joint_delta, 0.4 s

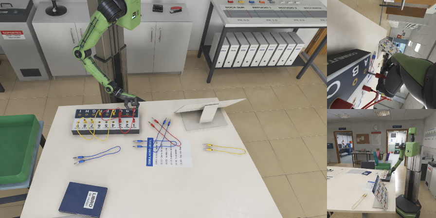R joints -34 21 90 14 -55, 335 -311 114, 73 -51 -45, 57 82 0, 2, tips 18 34 106, 19 57 108, 7 45 62, -11 43 56. Torso joints 871. Base. Camera 929 -1110 1358, -27 57 -77, 85 52 8

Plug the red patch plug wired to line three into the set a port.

R511490469529495498t501510495i501491495m500500500r500500500 B500500500
